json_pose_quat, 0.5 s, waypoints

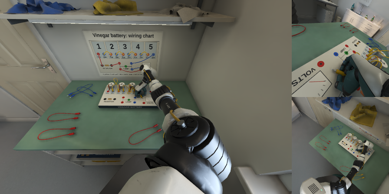R 447 -495 881, -20 12 -97, 52 86 0, 4, tips 18 32 106, 19 59 107, 6 43 74, -10 40 66, -22 39 59. Base. Head -50 45. Camera 52 -68 1483, 44 -54 -72, -77 -64 1
{"arm": {"position": [0.447, -0.495, 0.881], "rotation": [0.115, -0.267, -0.956, -0.030], "gripper": 0.004, "thumb": [0.018, 0.032, 0.106], "index": [0.019, 0.059, 0.107], "middle": [0.006, 0.043, 0.074], "ring": [-0.010, 0.040, 0.066], "little": [-0.022, 0.039, 0.059]}, "base": [0.000, 0.000, 0.000], "head": [-0.881, 0.785]}

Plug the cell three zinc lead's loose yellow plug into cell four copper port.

{"arm": {"position": [0.448, -0.494, 0.882], "rotation": [0.116, -0.267, -0.956, -0.031], "gripper": 0.000, "thumb": [0.019, 0.043, 0.100], "index": [0.021, 0.047, 0.101], "middle": [0.006, 0.043, 0.071], "ring": [-0.010, 0.040, 0.063], "little": [-0.021, 0.039, 0.057]}}
